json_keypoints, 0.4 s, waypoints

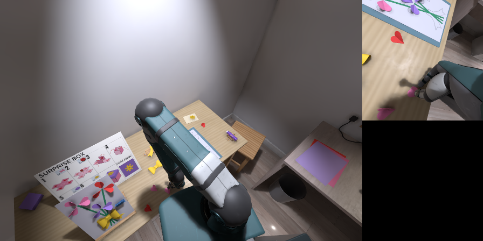R 269 140 34, 3 60 -80, -3 -80 -60, 2, tips 15 34 124, 16 59 125, 6 43 74. Base. Camera 13 152 962, 61 -17 -78, -28 -96 0
{"arm": {"points": [266.1, 67.5, 130.0, 269.7, 148.5, 40.9, 269.0, 131.0, 27.7], "thumb": [14.6, 34.4, 124.5], "index": [15.6, 59.3, 125.4], "middle": [6.3, 43.3, 74.2]}, "base": [0.0, 0.0, 0.000]}

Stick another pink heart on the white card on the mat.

{"arm": {"points": [267.2, 74.0, 114.3, 270.9, 155.2, 25.3, 270.2, 137.5, 11.9], "thumb": [14.7, 34.3, 124.5], "index": [15.5, 60.1, 125.3], "middle": [6.1, 43.7, 74.0]}}
